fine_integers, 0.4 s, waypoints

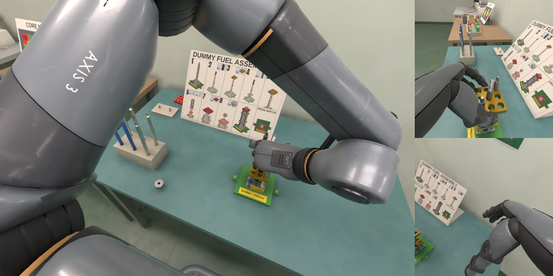R 502 -258 430, -5 26 -97, 99 17 0, 96, tips 17 -13 122, 29 106 123, 6 107 125, -18 107 121. L 449 -11 195, 62 1 -78, 10 -99 7, 36, tips 18 -10 123, 27 -80 125, 6 -45 64, -14 -43 57. Base. Head 22 47. Camera 123 30 563, 63 26 -74, 38 -93 0
50193,-25783,43018,-18897,-22376,-2488,9600,1688,-1272,12193,2906,10598,12349,560,10701,12461,-1797,10680,12108,44907,-1058,19467,29292,1865,10176,3567,1775,-1011,12344,2655,-7988,12490,560,-4467,6381,-1358,-4316,5657,0,0,0,3869,8282

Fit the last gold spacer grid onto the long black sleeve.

50250,-25784,43008,-18897,-22373,-2479,9600,1682,-1267,12195,2905,10593,12350,560,10697,12462,-1797,10676,12109,41878,-1028,20156,29295,1883,10142,4134,1785,-523,12344,2667,-8513,12489,560,-4471,6480,-1350,-4326,5660,6,0,5,3853,8282
